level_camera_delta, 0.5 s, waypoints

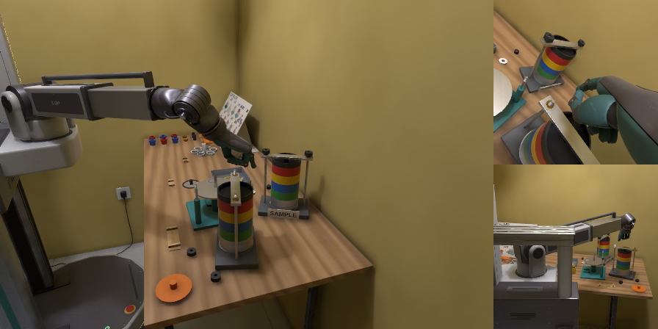R -32 348 737, -2 100 0, 92 1 39, 0, tips 33 79 94, 29 110 115, 5 29 75, -8 26 69, -19 29 68. Base. Camera 1376, 0 40 91, 100 0 0

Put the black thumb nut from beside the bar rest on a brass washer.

R452497485522504532500t500499500i500501500m500500500r500500499l501500496 B500500500
